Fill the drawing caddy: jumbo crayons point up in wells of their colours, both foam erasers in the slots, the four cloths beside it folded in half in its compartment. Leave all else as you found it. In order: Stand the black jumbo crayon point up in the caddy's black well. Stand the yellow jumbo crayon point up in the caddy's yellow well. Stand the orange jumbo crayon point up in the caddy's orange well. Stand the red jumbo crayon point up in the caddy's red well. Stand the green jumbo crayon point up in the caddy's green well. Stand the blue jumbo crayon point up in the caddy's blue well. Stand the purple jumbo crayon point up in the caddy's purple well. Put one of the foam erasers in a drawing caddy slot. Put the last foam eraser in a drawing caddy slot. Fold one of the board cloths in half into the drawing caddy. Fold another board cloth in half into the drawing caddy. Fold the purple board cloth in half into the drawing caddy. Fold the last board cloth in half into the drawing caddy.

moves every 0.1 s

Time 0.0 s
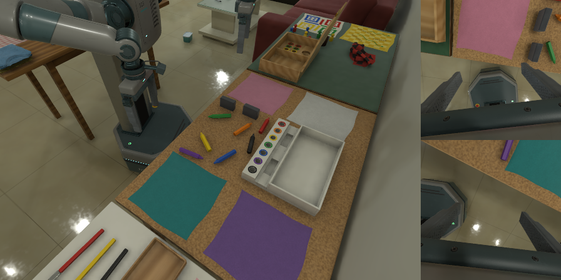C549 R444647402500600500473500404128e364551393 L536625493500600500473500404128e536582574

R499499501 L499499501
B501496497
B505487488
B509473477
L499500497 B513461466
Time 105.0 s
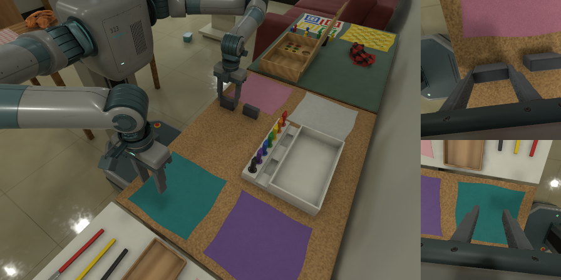C549 R463640329500600500416500554050e378566330 L520672452500600500584500446069e550598532

L500500501500500500500
hold
hold
L500488501500498500500
L499474500500496500500
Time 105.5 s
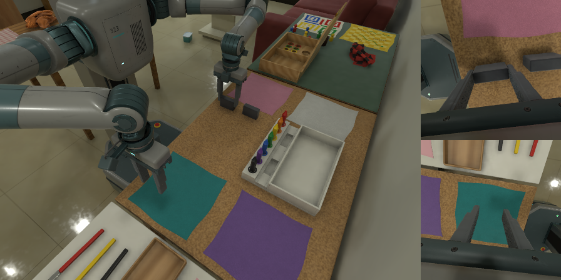C549 R463640329500600500416500554050e378566330 L520671452500600500585500447069e550597532

L498457496500492500500
L496449491500488500500
L494456481500483500500e497471478
L492468472500480500500e496478468
L490481465500478500500e495485461
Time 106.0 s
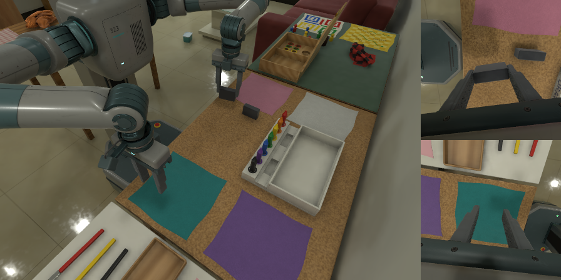C549 R463640329500600500416500554050e378566330 L518654445500600500594500466069e549587526

L489487462500477500500
L489490461500476500500
L489491461499476500500
L488491461499476500500
L489491461499477499500
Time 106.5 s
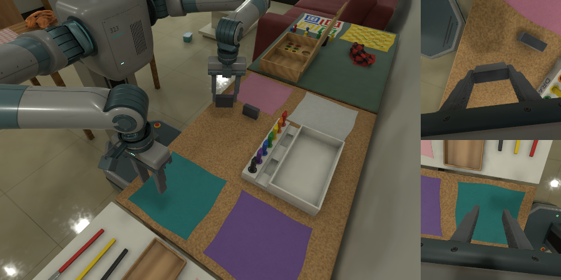C549 R463640329500600500416500554050e378566330 L514650428499600500600501501069e546583509

L489491461499477499500
L489491461499477499500
L489491461499476500500
L489491461499476500500
L489491461499476500500
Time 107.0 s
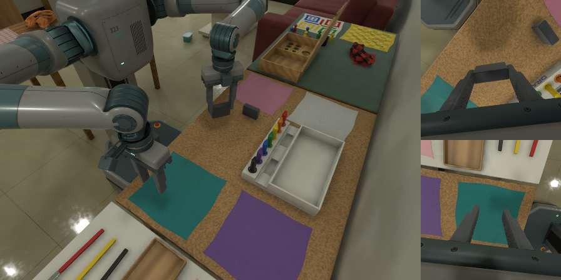C549 R463640329500600500416500554050e378566330 L510646411500600500593500536069e540580492

L489491461499477500500
L489491461499477500500
L489490461499477500500
L489490461500476499500
L489490462500476499500
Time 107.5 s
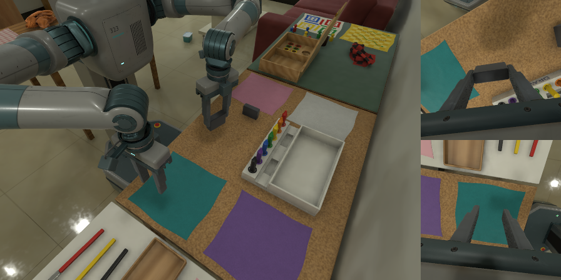C549 R463640329500600500416500554050e378565330 L505643393500600501576500566069e532577476

L490491464499478499500
L491492467499480499500
L492494474499484500500
L494495481499488500500
L497497489499493500500
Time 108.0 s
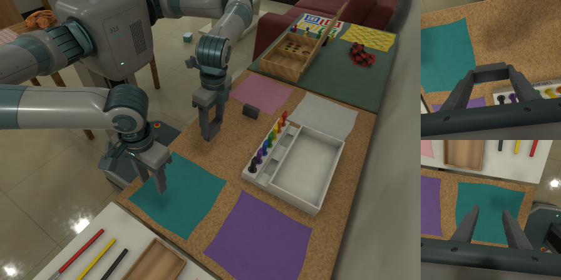C549 R463640329500600500416500554050e378565330 L502640381500600500557500582069e522576464

hold
hold
hold
hold
B502501500
B509503500
